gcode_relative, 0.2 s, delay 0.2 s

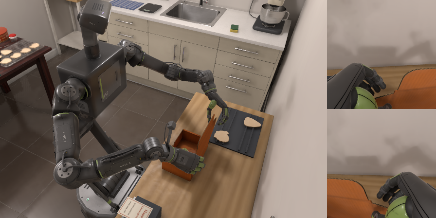R 585 -136 190, 9 70 -71, 99 -12 0, 26, tips 15 28 123, 21 68 125, 4 71 125, -12 69 122, -27 70 109. L 596 105 185, 4 -71 -71, -100 -6 0, 30, tips 15 -25 124, 21 -69 125, 4 -71 125, -12 -68 121, -28 -71 109. Base. Camera 724 -776 1012, -30 68 -66, 90 43 3

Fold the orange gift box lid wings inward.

T1 G91 G1 X-0.7 Y3.5 Z-3.2 A0.1 B0.1 C-4.2 S17.5
T1 M100 (thumb) -0.1 1.7 -0.4
T1 M100 (index) 0.0 -2.8 0.1
T1 M100 (middle) 0.0 -3.9 -0.4
T1 M100 (ring) 0.0 -2.8 0.0
T1 M100 (little) -0.1 -1.8 0.0
T2 G91 G1 X-0.3 Y-2.8 Z-2.6 A0.0 B0.1 C4.2 S18.3
T2 M100 (thumb) 0.0 -1.8 0.3
T2 M100 (index) 0.0 2.4 0.3
T2 M100 (middle) 0.0 3.7 -0.1
T2 M100 (ring) 0.0 2.5 0.0
T2 M100 (little) -0.1 2.6 0.0
